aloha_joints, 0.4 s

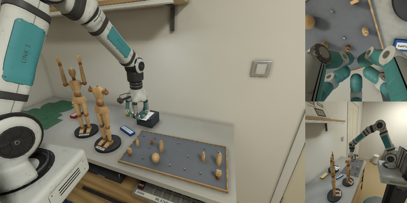R joints 16 22 113 0 46 -26, 523 -135 204, -1 1 -100, 99 15 0, 21, tips 0 -19 144, 16 -5 143, 11 15 144, -11 15 144, -16 -5 143. Torso joints 752. Camera -141 -408 600, 88 26 -41, 26 -96 -4
[0.288, 0.381, 1.966, 0.006, 0.801, -0.446, 0.14, 0.000, -0.019, 0.144, 0.016, -0.005, 0.143, 0.011, 0.015, 0.144, -0.011, 0.015, 0.144, -0.016, -0.005, 0.143, 0.752]

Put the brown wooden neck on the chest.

[0.334, 0.635, 1.856, 0.001, 0.648, -0.619, 0.20, 0.000, -0.024, 0.147, 0.022, -0.007, 0.146, 0.014, 0.019, 0.146, -0.014, 0.019, 0.146, -0.023, -0.007, 0.146, 0.752]
